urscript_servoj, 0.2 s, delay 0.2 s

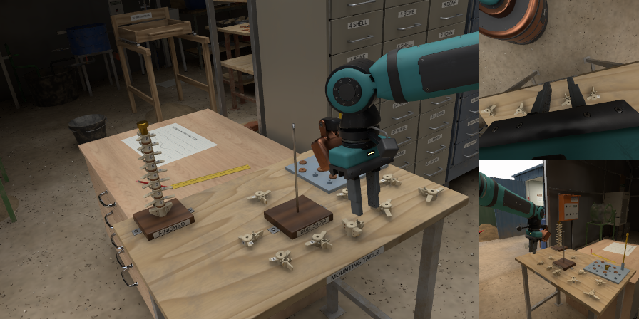R joints -10 1 104 5 82 29, 618 117 173, -14 6 -99, 33 94 1, 31. Camera 338 740 605, 62 -66 -43, -76 -65 -10
servoj([-0.1747, 0.0132, 1.8186, 0.0810, 1.4328, 0.4989])
rq_move(182)

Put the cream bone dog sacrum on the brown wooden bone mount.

servoj([-0.0135, 0.1359, 1.8081, 0.0831, 1.3707, 0.4161])
